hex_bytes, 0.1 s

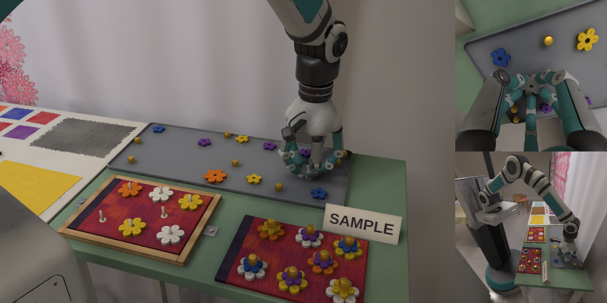R 146 464 684, -1 100 1, -2 -1 100, 28, tips 0 -22 146, 23 -7 147, 13 18 146, -14 18 147, -23 -7 146. Base. Camera 491, -2 53 85, 100 3 0

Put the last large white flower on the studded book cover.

84D7F07AE800800800E9B800800800800800800800800800800800800800800800800800800
